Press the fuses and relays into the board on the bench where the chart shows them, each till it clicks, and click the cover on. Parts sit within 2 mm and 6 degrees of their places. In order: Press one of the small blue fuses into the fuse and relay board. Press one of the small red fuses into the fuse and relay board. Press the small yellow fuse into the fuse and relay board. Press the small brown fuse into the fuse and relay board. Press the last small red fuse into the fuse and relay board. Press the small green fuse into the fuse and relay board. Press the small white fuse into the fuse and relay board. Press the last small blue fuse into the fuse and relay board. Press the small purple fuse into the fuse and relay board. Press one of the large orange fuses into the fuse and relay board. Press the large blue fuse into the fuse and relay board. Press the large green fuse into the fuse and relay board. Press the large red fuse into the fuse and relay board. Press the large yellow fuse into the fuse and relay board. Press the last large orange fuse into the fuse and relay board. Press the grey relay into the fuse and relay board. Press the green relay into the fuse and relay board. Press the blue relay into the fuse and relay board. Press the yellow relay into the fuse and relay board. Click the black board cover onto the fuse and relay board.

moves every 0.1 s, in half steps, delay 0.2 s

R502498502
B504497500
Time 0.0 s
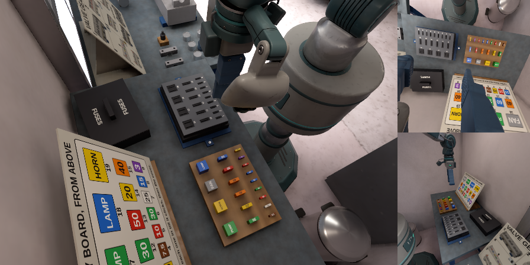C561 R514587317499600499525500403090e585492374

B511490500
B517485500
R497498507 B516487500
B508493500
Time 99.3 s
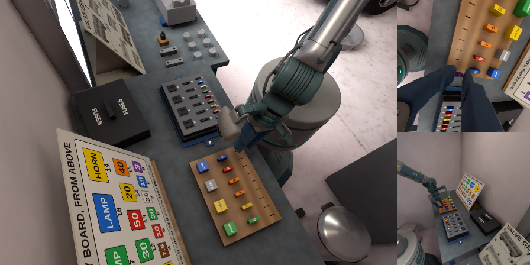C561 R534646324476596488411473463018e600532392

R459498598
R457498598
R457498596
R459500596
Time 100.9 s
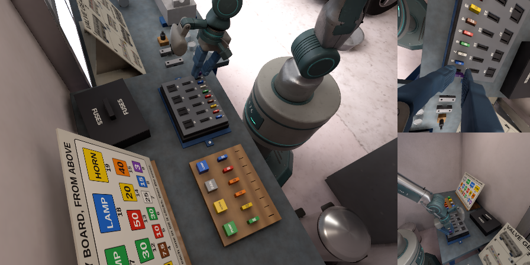C561 R506649384476596489411473463018e599532399

R502502498
hold
hold
hold
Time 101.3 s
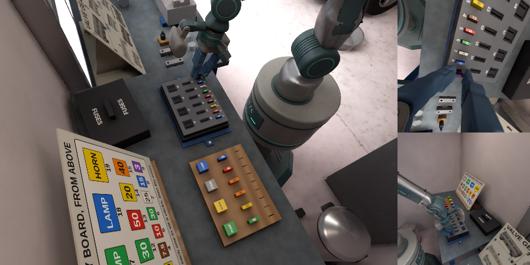C561 R506650384475596489411473463018e598532399

hold
hold
hold
R502498498
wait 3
R504502501500500500490
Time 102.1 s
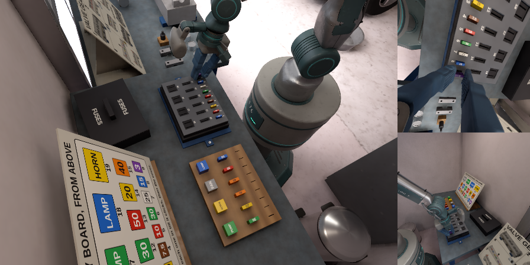C561 R506650384475596489411473463018e598532399

R504506501502500500500
R502508500
R502508500
R502510500
R502512500
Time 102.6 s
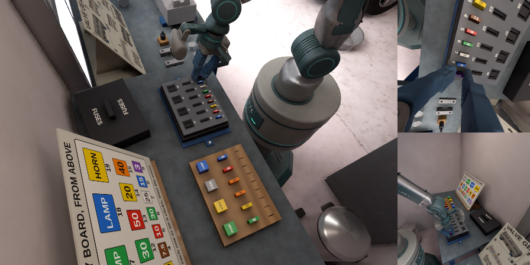C561 R506652384475596490411474463017e597532398

R502514500
R502516500
R502516500
hold
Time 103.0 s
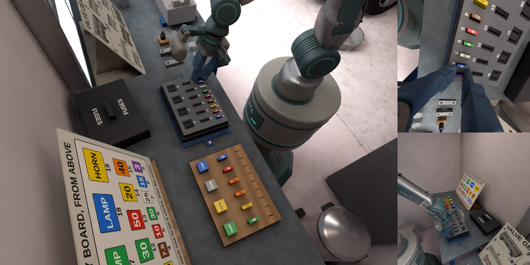C561 R506653384475596490411473463017e595532398

R502510500500502500500
hold
hold
R502504500500500500510
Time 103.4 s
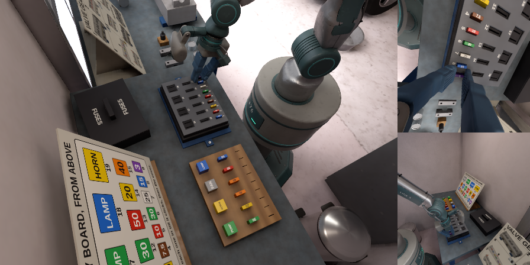C561 R506653384475596490411473463017e596532398

R502498500500500500504
R502496500
R508498501
R506490501
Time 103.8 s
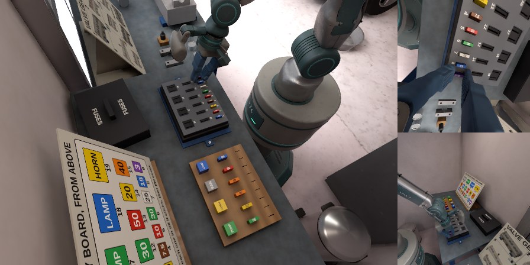C561 R505652384475596490411473463024e596532398

R504480501
R507480503
R515486507
R515496507
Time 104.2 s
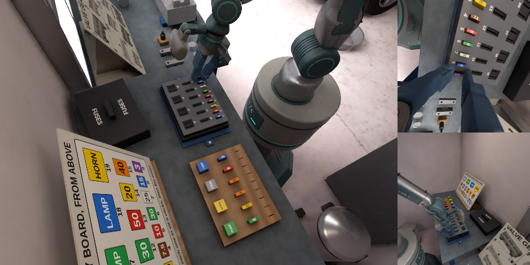C561 R506650384475596490411473463021e599532399

R511502504
R506508501
R502512500
R502514500
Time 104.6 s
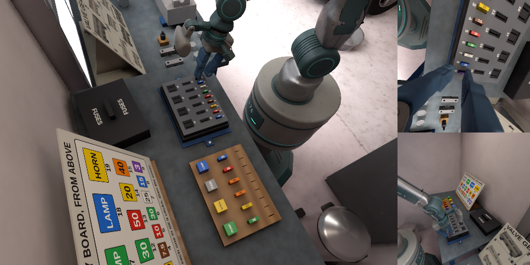C561 R509650385475596490411473463021e601532399

R502516500
hold
hold
R502502498
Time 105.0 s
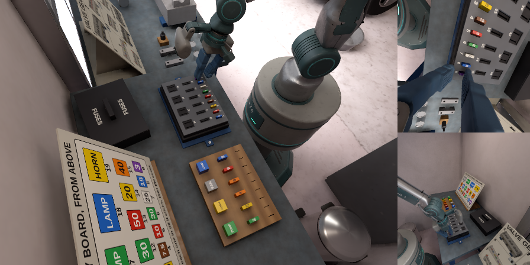C561 R509651385474596490411472463021e600532399

R505490493
R509482473
R514480450500500500513
R520488428500500498500
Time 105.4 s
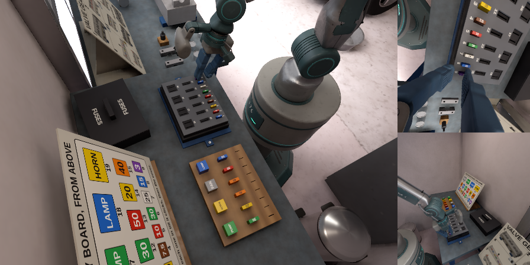C561 R509650384475596490411473463021e602532399

R522494415501500496500
R524498405501500494500
R526498397501500492500
R528498393502498490500
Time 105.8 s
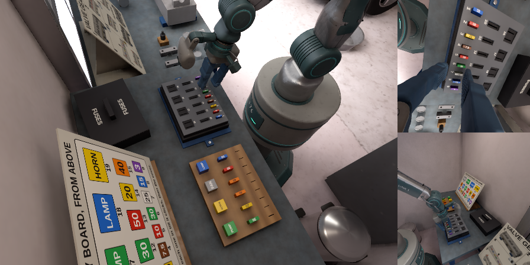C561 R513648368477597491410475463034e601532398

R528498393502498490500
R528498393501500492500
R528498393500500492500
R528498393500500490500
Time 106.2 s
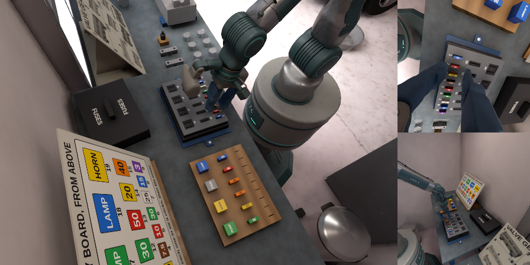C561 R519648343483598494409482463034e595533392

R528498393500500490500
R528498393502500490500
R528498395501500492500
R526500395500500492500
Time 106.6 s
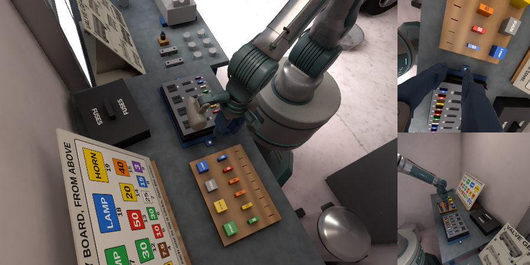C561 R525648320490599496408489462034e588535381

R526498395500500490500
R524500407502500490500
R521500421501498492500
R518504438499498494500
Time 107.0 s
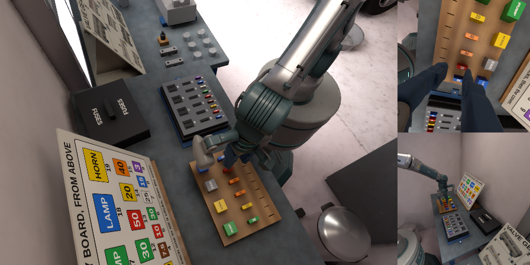C561 R530648300495600498408495462034e583540367

R515506454499500496500
R508510471
R505512483
R503512493
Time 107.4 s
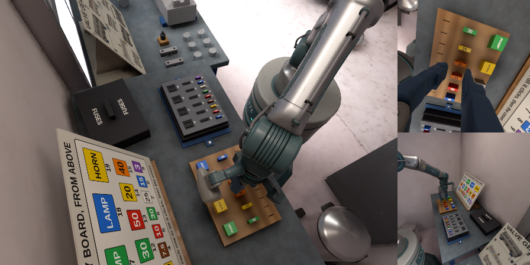C561 R534650287499600499408499462034e580544359

R502510498498500500500
R502506502
hold
hold
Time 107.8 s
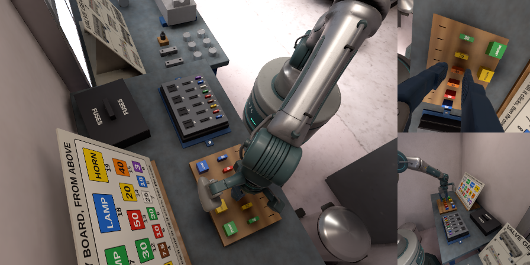C561 R534653286499600499408499462034e580544358

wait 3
R499498504
hold
R501496504
hold
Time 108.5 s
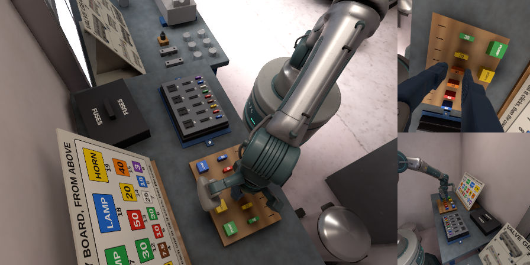C561 R534653286499600499408499462034e580544358

hold
R502506502
R502512502
R502516502
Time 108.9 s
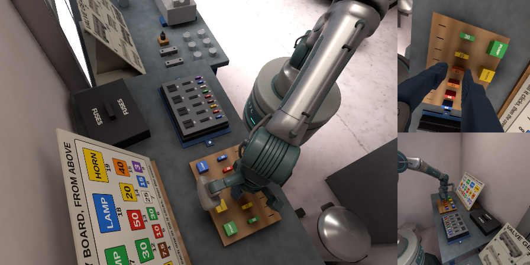C561 R534654286499600499408499462034e580544358

R502516502
R503514505
R503510505
hold
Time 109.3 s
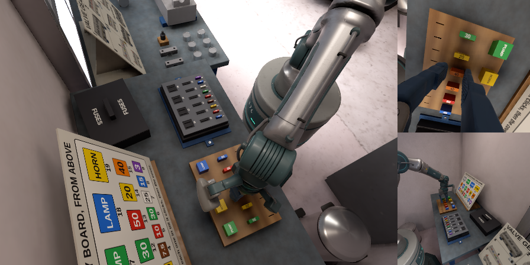C561 R534658286499600499408499462034e579545356

R502502502
R502500502500500500483
hold
hold
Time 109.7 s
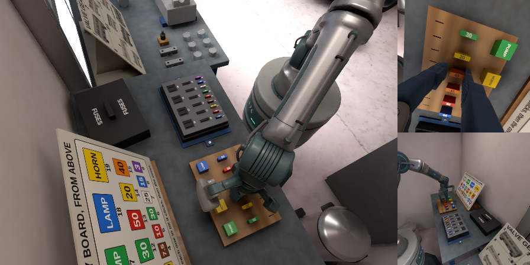C561 R534659287499600499408499462034e579546356

hold
hold
hold
hold
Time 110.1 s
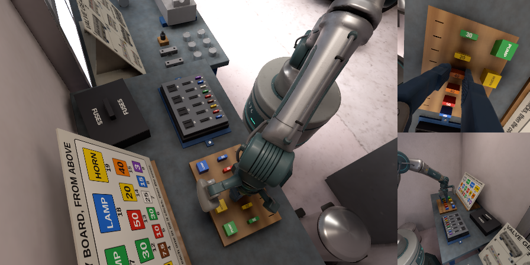C561 R534659287499600499408499462028e579546356

hold
R502486500
R502472502
R502456502
R501446504
R495438515
R487436534
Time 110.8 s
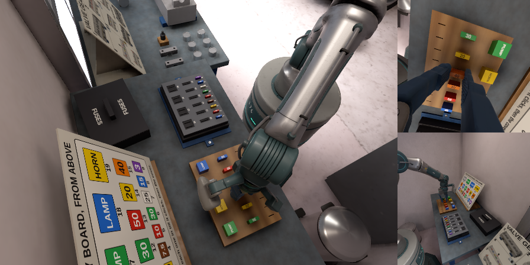C561 R534651287499600499408499462028e580544359

R476452561
R468474583
R464490595
R461496596
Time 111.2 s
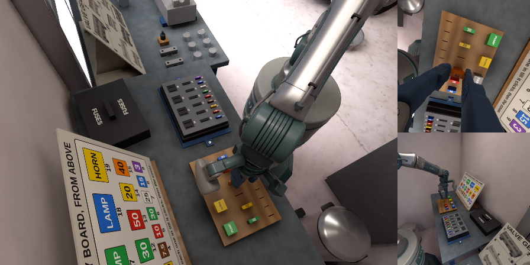C561 R529641298499600498408499462028e583539368

R461498596
R463498597
R463496599
R463496597
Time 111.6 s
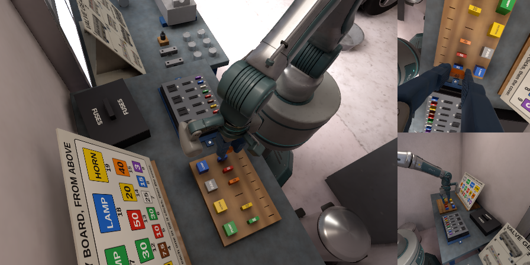C561 R521641318500600498408499462028e584536378

R466500585
R470502572
R479508557
R486512544
